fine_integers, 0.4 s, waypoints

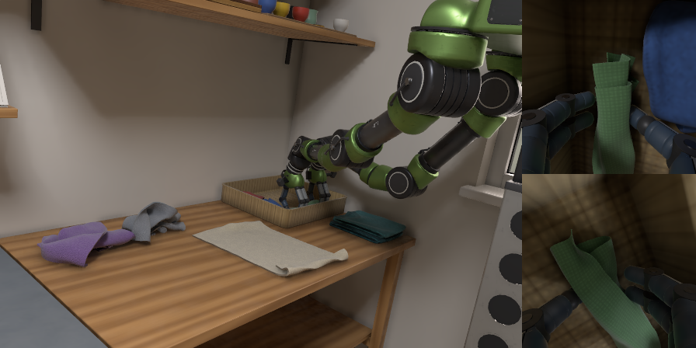R 654 -307 28, -24 0 -97, -91 34 22, 32, tips 0 -25 145, 12 24 146, -12 24 147. L 646 -149 28, -24 0 -97, 97 -3 -24, 30, tips 0 24 145, 12 -23 147, -12 -23 147. Base. Camera -292 1153 533, 63 -74 -23, -73 -67 13
65433,-30668,2754,16901,-24055,-2043,3166,0,-2488,14528,1152,2383,14640,-1151,2393,14698,64630,-14870,2755,-21294,-20610,2602,2954,0,2374,14549,1151,-2286,14663,-1152,-2295,14674,0,0,0

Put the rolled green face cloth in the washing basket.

65477,-30709,2697,16897,-24052,-2048,4671,0,-3503,14518,1152,2940,14642,-1152,2951,14700,64641,-14871,2727,-21293,-20608,2603,4186,0,3121,14542,1151,-2843,14664,-1152,-2853,14676,1,4,1
